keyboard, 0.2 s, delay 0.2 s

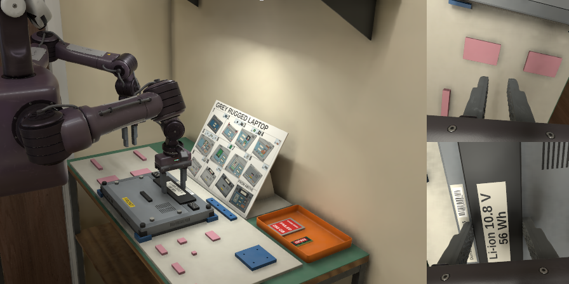R -120 723 1457, 0 100 0, -85 0 -52, 59. L -291 645 1656, 0 100 0, -78 0 -63, 23. Base. Camera 1564, 1 36 93, 100 -1 0

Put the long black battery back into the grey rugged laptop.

R> r7 x10
